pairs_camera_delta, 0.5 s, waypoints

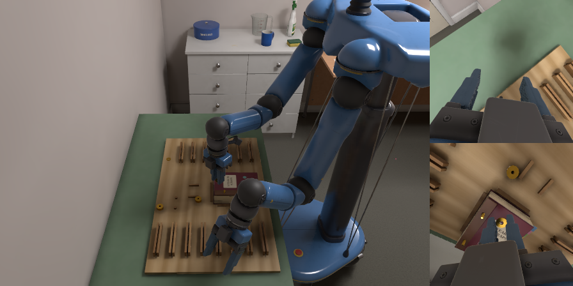R 11 128 1234, 2 79 62, -73 -41 55, 19. L 9 329 951, -40 89 22, -68 -45 57, 70. Base. Camera 973, 0 -79 -62

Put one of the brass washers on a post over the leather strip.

R: position x=+25 y=+14 z=-28 rotation rx=+0.1 ry=-3.5 rz=-1.4 grip=-19 | L: position x=+0 y=+0 z=+0 | base forward=+0 left=+0 turn_left=+0.0
